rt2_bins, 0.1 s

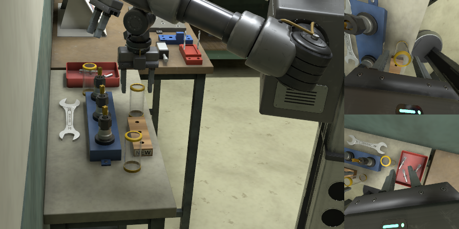R 651 -221 179, 30 30 -90, 71 -71 0, 34. L 475 -40 92, 0 0 -100, -95 -32 0, 64. Base. Camera 210 1352 786, 10 -87 -48, -99 -15 7

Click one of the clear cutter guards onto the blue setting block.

0 128 128 128 128 128 128 177 128 128 123 128 128 128 106 128 128 128
